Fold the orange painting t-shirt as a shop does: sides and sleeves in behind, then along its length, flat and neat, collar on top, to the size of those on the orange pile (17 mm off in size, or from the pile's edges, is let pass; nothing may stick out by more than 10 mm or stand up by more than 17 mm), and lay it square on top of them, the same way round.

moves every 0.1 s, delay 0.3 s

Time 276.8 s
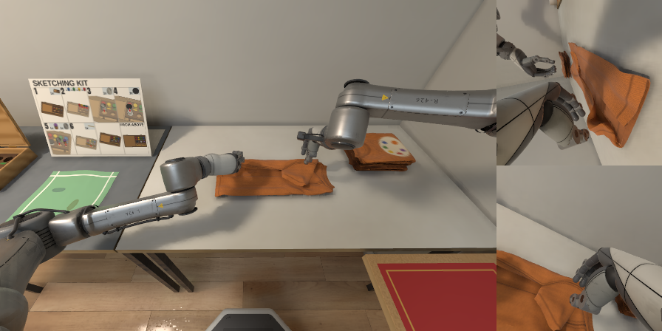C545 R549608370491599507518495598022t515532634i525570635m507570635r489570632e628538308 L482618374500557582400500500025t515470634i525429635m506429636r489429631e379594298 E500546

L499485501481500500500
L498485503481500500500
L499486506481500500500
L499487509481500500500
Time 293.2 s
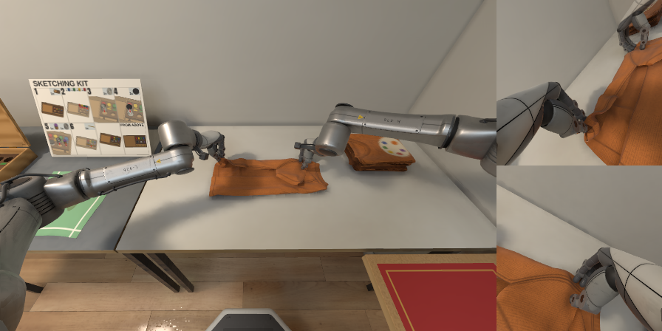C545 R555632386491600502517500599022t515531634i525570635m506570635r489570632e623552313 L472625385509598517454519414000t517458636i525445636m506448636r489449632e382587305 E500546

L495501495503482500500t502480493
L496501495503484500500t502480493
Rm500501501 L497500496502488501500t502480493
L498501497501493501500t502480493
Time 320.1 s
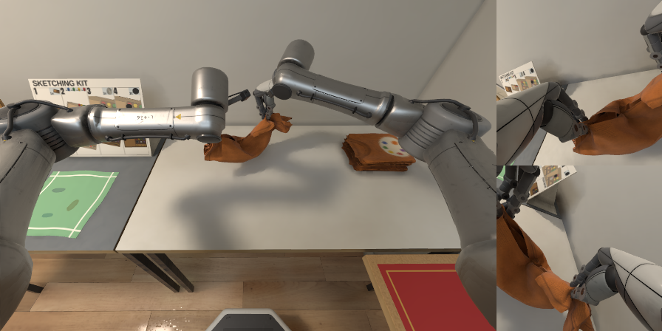C545 R515591407514599510431502572000t517541635i526555636m507557636r489552630e595555330 L472594377509599506558500419001t517461635i525445636m507443636r489448631e398553326 E500546

Rt502520493 Lt502481493e501495501
Rt502520493 Lt502481493
Rt502520493 Lt502481493
Rt502520493 Lt502481493
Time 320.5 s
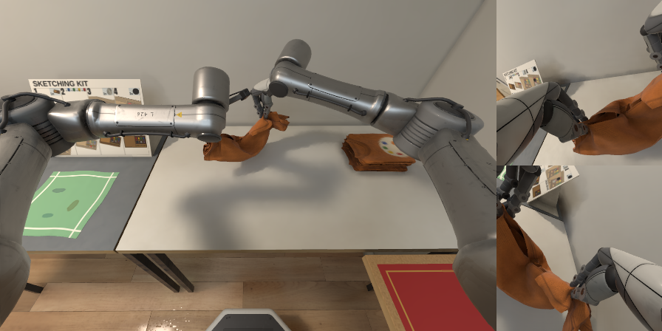C545 R514591409513598511429502570000t517541635i526555636m507557636r489552630e593555331 L472593377508599506560500420001t517461635i525445636m507443636r489448631e398549327 E500546

Rt502520493 Lt502481493
Rt502520493 Lt502481493
R500497499t502520493e499497500 L500498499t502481493e502501501
R500492499t502520493e498491500 L500492499t502481493e502495501
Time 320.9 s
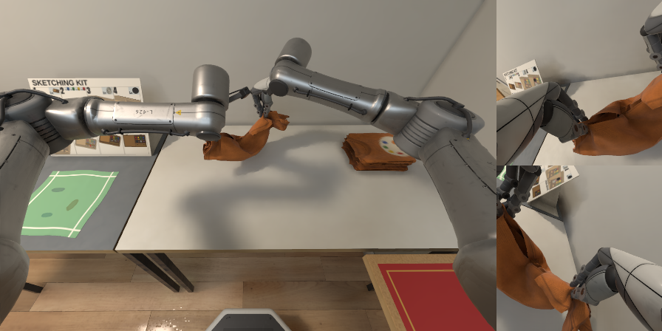C545 R514590409513598512429501570000t517541635i526555636m507557636r489552630e593555331 L472593377508599506560500420001t517461635i525445636m507443636r489448631e398548327 E500546

R500483498t502520493e498485500 L500484498t502481493e502486501
R501476498t502520493e498479501 L501477498t502481493e502479501
R501473498t502520493e498478501 L500473498t502481493e502478501
R500475499t502520493e497479501 L500474499t502481493e502479501
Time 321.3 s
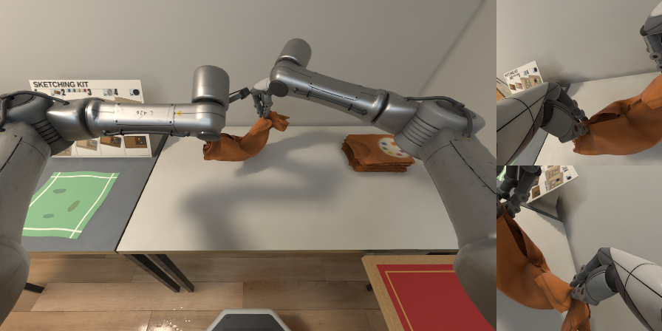C546 R514591409513598512429501570000t517541635i526555636m507557636r489552630e594555330 L472594377508599506560500420001t517461635i525445636m507443636r489448631e398549326 E500546

R500477499t502520493e497479501 L500476499t502481493e502479501
R500477499t502520493e497479501 L500477499t502481493e502479501
R500478499t502520493e498479501 L500479499t502481494e502480500
R500485499t502520493e497483500 L500485499t502481494e502484500
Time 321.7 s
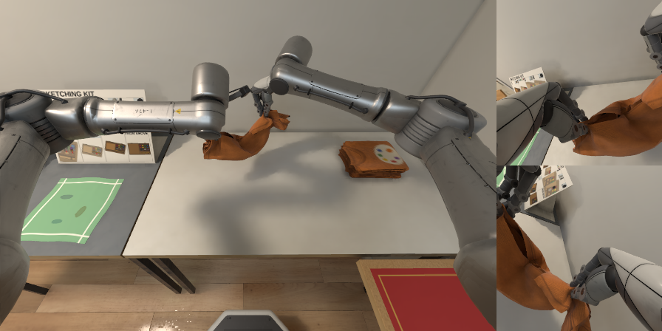C545 R514590409513598512429501570000t517541635i526555636m507557636r489552630e594554331 L472592377508599506560500420001t517461635i525445636m507443636r489448631e398548327 E500546

R500493499t502520493 Lt502481493e502492501
Rt502520493 Lt502481493
Rt502520493 Lt502481493
Rt502520493 Lt502481493
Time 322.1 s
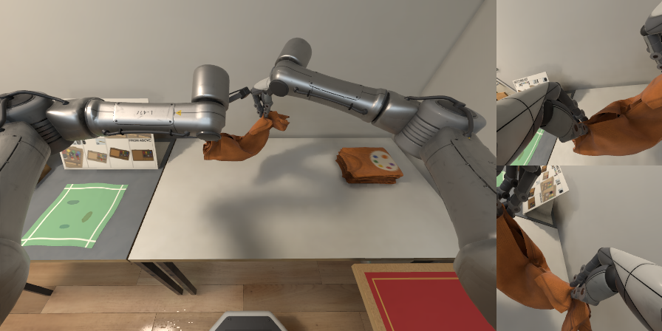C545 R514591409513598512429501570000t517541635i526555636m507557636r489552630e594555331 L472594377508599506560500420001t517461635i525445636m507443636r489448631e398549327 E500546

Rt502520493 L500498498t502481493
Rt502520493 Lt502481493
Rt502520493 Lt502481493
Rt502520493 Lt502481493 B500500499
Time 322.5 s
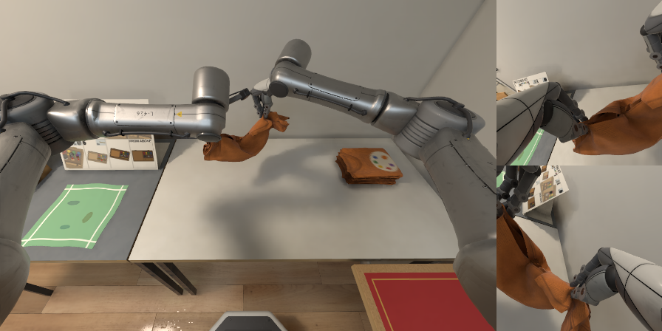C545 R514591409513598512429501570000t517541635i526555636m507557636r489552630e594554330 L472594377508599506560500420000t517461635i525445636m507443636r489448631e398549326 E500546

Rt502520493 Lt502481493 B503500492
Rt502520493 Lt502481493 B508499481
Rt502520493 Lt502481493 B514498468
Rt502520493 Lt502481493 B519497456
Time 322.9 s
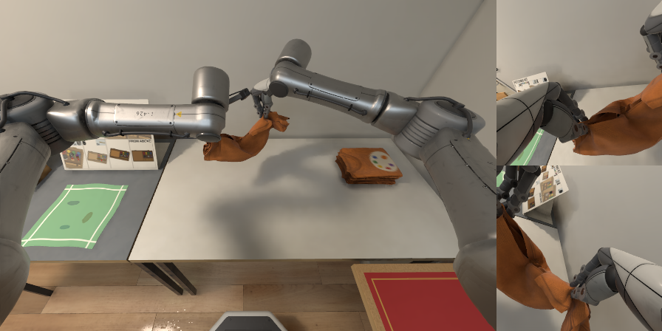C545 R514591409513598512429501570000t517541635i526555636m507557636r489552630e594555331 L472593377509599506560500420001t517461635i525445636m507443636r489448631e398549327 E500546

Rt502520493 Lt502481493 B523496446
Rt502520493 Lt502481493 B527496438
Rt502520493 Lt502481493 B530495431
Rt502520493 Lt502481494 B531495427
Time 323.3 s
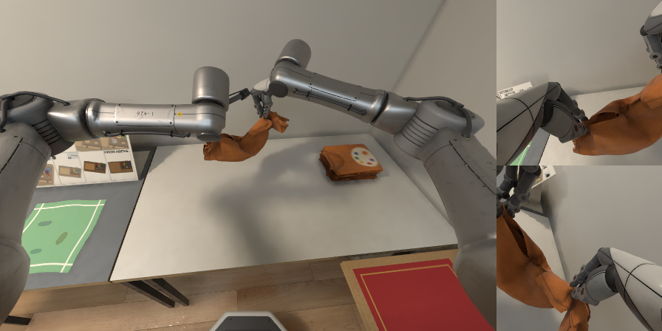C545 R514591409514598512429502570000t517541635i526555636m507557636r489552630e594555331 L472594377509599506560500420001t517461635i525445636m507443636r489448631e399549327 E500546

Rt502520493 Lt502481494 B531494425
Rt502520493 Lt502481493 B531494426
Rt502520493 Lt502481493 B530495429
Rt502520493 Lt502481493 B528495434
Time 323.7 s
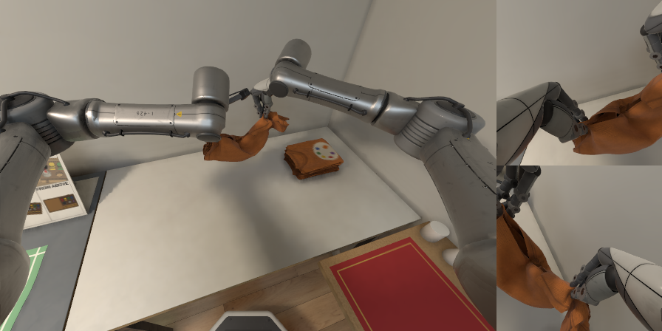C546 R514591409513598512429501570000t517541635i526555636m507557636r489552630e590554331 L472594377509599506560500420000t517461635i525445636m507443636r489448631e395549322 E500546

Rt502520493 Lt502481493 B525496442
Rt502520493 Lt502481493 B521497451
Rt502520493 Lt502481493 B516498462
R499498497t502520493 L499498498501500500500t502481493 B510498475
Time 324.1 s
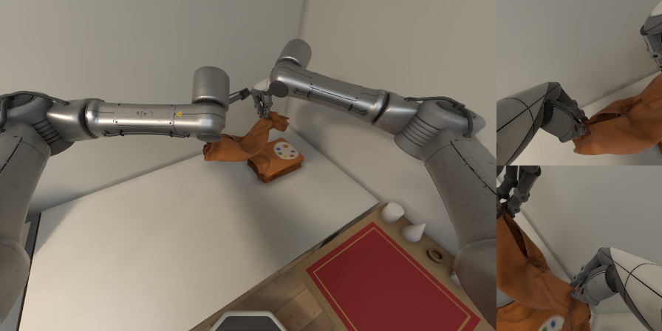C546 R514591408513598511429501570000t517541635i526555636m507557636r489552630e594554330 L472594377508599506560500420000t517461635i525445636m507443636r489448631e398549326 E500546

Rt502520493 Lt502481493 B505499488
Rt502520493 Lt502481493
Rt502520493 Lt502481493
Rt502520493 L499500499t502481493
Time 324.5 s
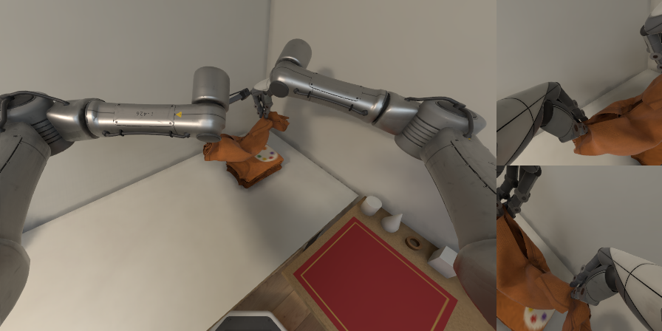C546 R514591408513598511429501570000t517541635i526555636m507557636r489552630e593554330 L472593377508599506560500420000t517461635i525445636m507443636r489448631e397549325 E500546

Rt502520493 Lt502481493
Rt502520493 Lt502481493
Rt502520493 Lt502481493
Rt502520493 Lt502481493
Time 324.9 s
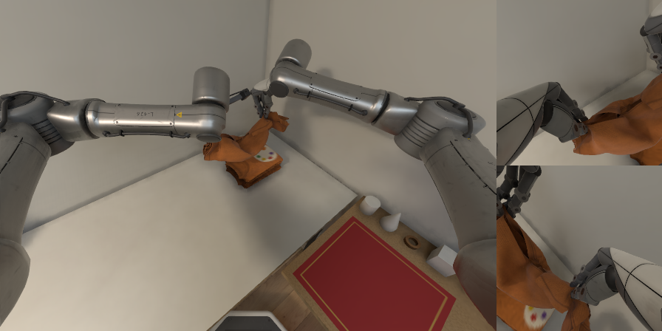C545 R514591409513598512429501570000t517541635i526555636m507557636r489552630e594555331 L472593377508599507560500420000t517461635i525445636m507443636r489448631e398549327 E500546

Rt502520493 Lt502481493
Rt502520493 Lt502481493
Rt502520493 Lt502481493
Rt502520493 Lt502481493
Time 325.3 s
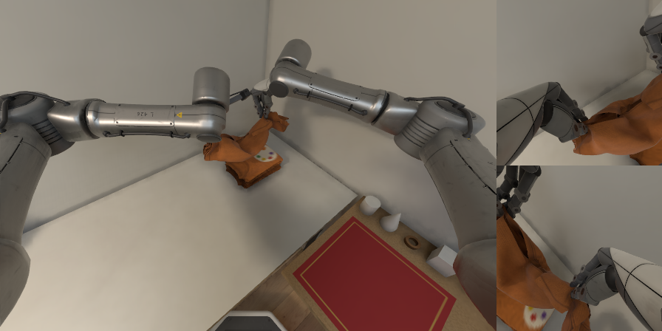C545 R514591409513598512429501570000t517541635i526555636m507557636r489552630e594554330 L472593377508599507560500420000t517461635i525445636m507443636r489448631e398549327 E500546

Rt502520493 Lt502481493
Rt502520493 Lt502481493
Rt502520493 Lt502481493
Rt502520493 Lt502481493
R501499499t502520493 L501499500t502481493
R503499501t502520493 L503500501t502481493e504494503
R506499503t502520493 L506500503t502481493e506489504
R509499505t502520493 L509500506t502481493e509491506
R512499507500500501500t502520493 L512501508t502481493e513495506
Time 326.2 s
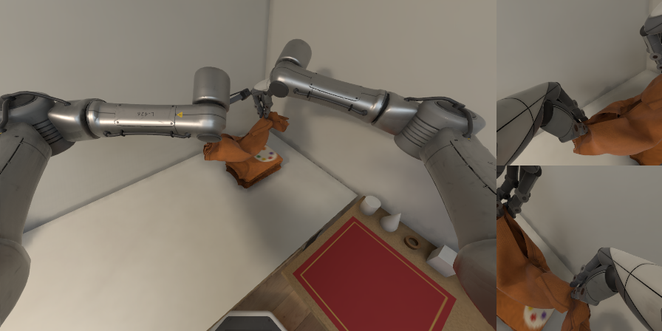C545 R514591409513598512429501570000t517541635i526555636m507557636r489552630e594554330 L473593378508599507560500420000t517461635i525445636m507443636r489448631e399547327 E500546

R514501508499500501500t502520493 L513503510t502481493e515501507
R515502509499500501500t502520493 L516505513t502481493
R516503511500500501500t502520493 L517505514t502481493
R517504511500500502500t502520493 L518507514t502481493
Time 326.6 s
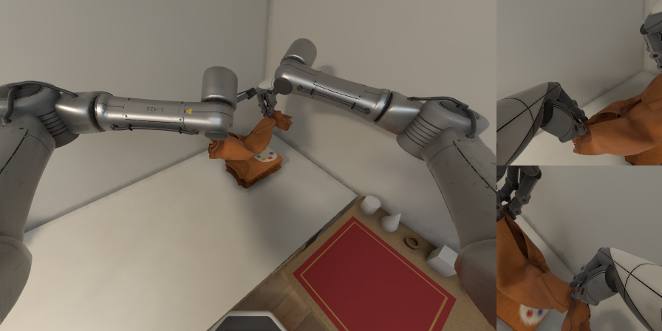C545 R519592412512599511429501570000t517541635i526555636m507557636r489552630e595554330 L477595382508599506560500420000t517460635i525445636m507443636r489448631e404546329 E500546

R517504511499500502500t502520493 L518508514t502481493
R515504510t502520493 L517509513t502481493
R513505508499500501500t502520493 L514510512t502481493
R510506507t502520493 L512512511t502481493
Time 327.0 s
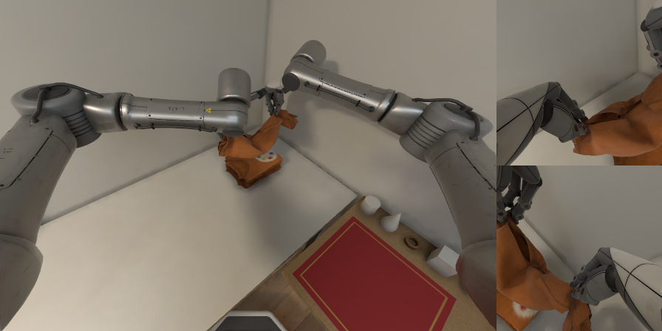C545 R526594418510599509429501570000t517541635i526555636m507557636r489552630e597555329 L485599388508600506560500420000t517461635i525445636m507443636r489448631e413548333 E500546

R509507506500501501500t502520493 L511512509t502481493
R507507504500501502500t502520493 L509512507t502481493
R506507503499500502500t502520493 L507513506t502481493
R505508502t502520493 L506515505t502481493
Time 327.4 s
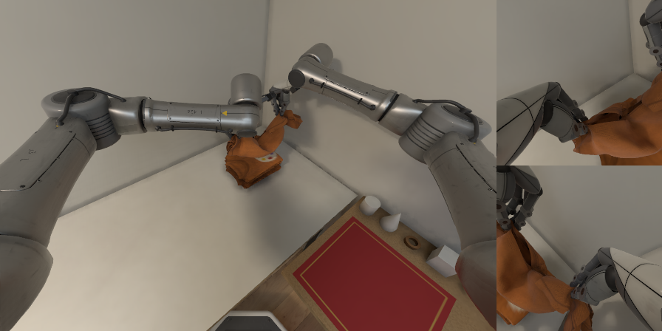C545 R531597422509599508429500570000t517541635i526555636m507557636r489552630e597557329 L491604394508599506560500420000t517460635i525445636m507443636r489448631e420551334 E500546

R503508501499500501500t502520493 L505515504500500500500t502481493e509506501
R501508501t502520493 L504514502t502481493
R500508500t502520493 L502514502t502481493
R499508498t502520493 L500514500t502481493
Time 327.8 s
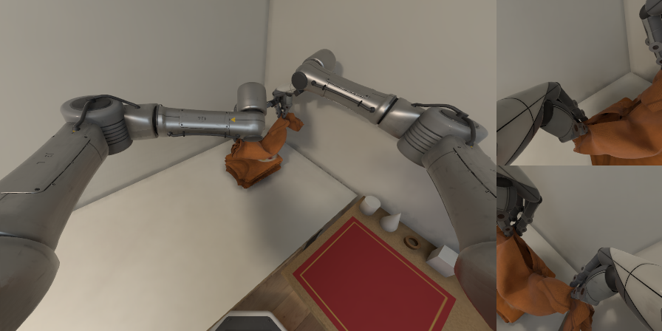C545 R534601423506600506429500570000t517541635i526555636m507557636r489552630e596559329 L494611397508600506560500420000t517460635i525445636m507443636r489448631e424555335 E500546

R499507498t502520493 L500513499t502481493
R499506498t502520493 L500511499t502481493
R499505498t502520493 L499510499t502481493
R498504497t502520493 L498508498t502481493
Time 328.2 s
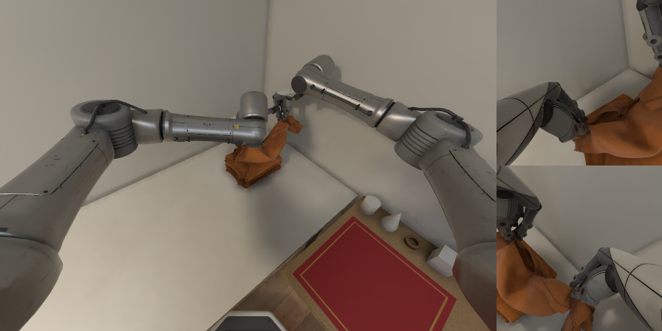C545 R534605423506600506429500570000t517541635i526555636m507557636r489552630e596561328 L495617397508600506560500420000t517460635i525445636m507443636r489448631e425558335 E500546

R498502497t502520493 L498506498t502481493
R499501498t502520493 L498503498t502481493
Rt502520493 L499501499t502481493
R499500499t502520493 L499500499t502481493
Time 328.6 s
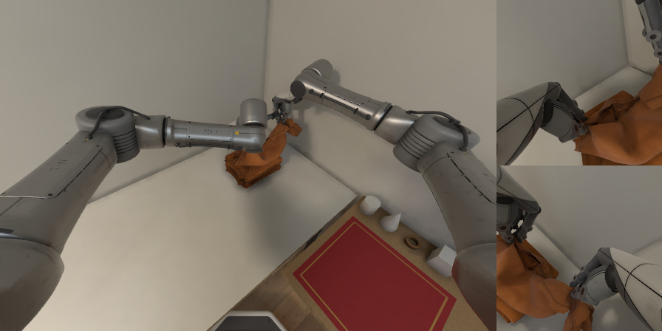C545 R533607423506600506429500570000t517541635i526555636m507557636r489552630e596562328 L494621397508600506560500420000t517460635i525445636m507443636r489448631e425561334 E500546

Rt502520493 Lt502481493
R499499498t502520493 Lt502481493
Rt502520493 Lt502481493
Rt502520493 Lt502481493
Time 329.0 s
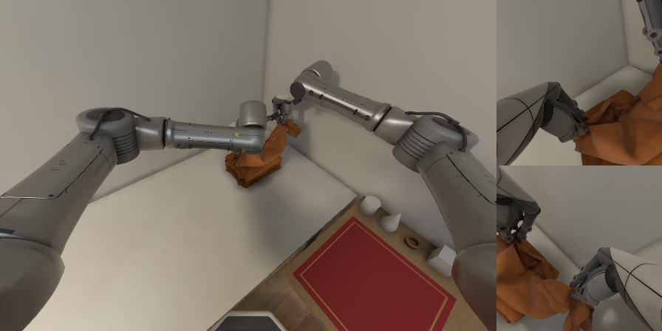C545 R533608423506600506429500570000t517541635i526555636m507557636r489552630e596562328 L494622397508599506560500420000t517460635i525445636m507443636r489448631e425561334 E500546

Rt502520493 L500499499t502481493
Rt502520493 Lt502481493
Rt502520493 Lt502481493
Rt502520493 Lt502481493
Rt502520493 Lt502481493
Rt502520493 Lt502481493
Rt502520493 Lt502481493
Rt502520493 Lt502481493
Rt502520493 L499500498t502481493
Rt502520493 Lt502481493
R498500498t502520493 L498502498t502481493
R498501498501500499500t502520493 L497504497t502481493
R498502497501500498500t502520493 L496506497t502481493
